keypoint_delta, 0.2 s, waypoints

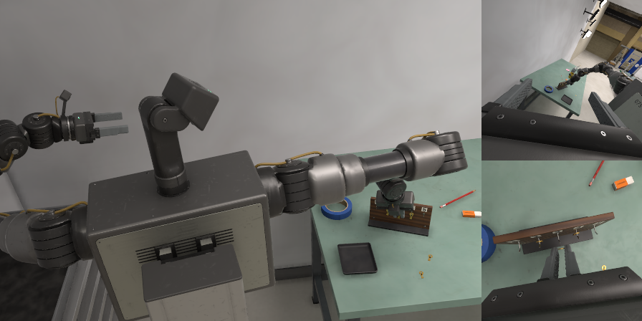R 414 1121 1229, 28 90 33, 92 -15 -37, 13. L -394 642 1152, 93 17 34, 37 -16 -92, 110. Camera 1212, -6 57 82, 99 10 0

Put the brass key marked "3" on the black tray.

R477495473504499500495502501 L500500499
